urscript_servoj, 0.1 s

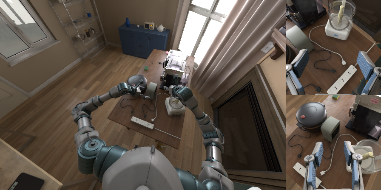R joints 60 22 -46 109 -141 83 30, 586 -33 1250, 68 40 -61, 50 -87 -1, 44. L joints 52 55 -48 118 -107 55 3, 522 131 1193, 50 -61 -62, -77 -63 0, 96. Torso joints 529. Base. Head 17 54. Camera 55 6 1823, 56 18 -81, 30 -95 -1
servoj([1.0387, 0.3838, -0.8000, 1.9005, -2.4673, 1.4404, 0.5310]) # right
rq_move(138) # right
servoj([0.9116, 0.9581, -0.8432, 2.0589, -1.8654, 0.9636, 0.0472]) # left
rq_move(1) # left
set_torso([0.529])
set_base([0.000, 0.000, 0.0000])
set_head([0.3042, 0.9372])

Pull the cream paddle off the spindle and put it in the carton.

servoj([1.0356, 0.3903, -0.7956, 1.8925, -2.4620, 1.4320, 0.5234]) # right
servoj([0.9183, 0.9430, -0.8486, 2.0476, -1.8733, 0.9703, 0.0496]) # left
set_base([-0.001, 0.004, 0.0003])
set_head([0.3031, 0.9371])
